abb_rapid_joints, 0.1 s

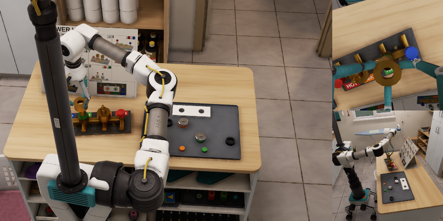R joints 102 -1 -83 70 -85 99 -162, 503 181 138, 0 1 -100, 59 80 0, 50, tips 0 -31 199, 26 16 199, -28 17 199. Torso joints 301. Base. Camera -690 -415 1495, 66 14 -74, 21 -98 1
MoveAbsJ [101.8,-0.9,-83.1,70.2,-85.1,98.6,-161.7], vmax, fine, tool0;
g_MoveTo 50.3;
Set_thumb [0.0,-31.5,198.9];
Set_index [26.5,15.7,199.2];
Set_middle [-27.7,16.8,199.2];
Set_torso [301.0];
Set_base [0.0,0.0,0.0];

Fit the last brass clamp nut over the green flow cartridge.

MoveAbsJ [99.5,-0.4,-84.6,71.6,-86.8,96.5,-161.2], vmax, fine, tool0;
g_MoveTo 35.6;
Set_thumb [0.0,-20.7,196.9];
Set_index [11.0,7.6,195.2];
Set_middle [-11.4,7.5,195.1];
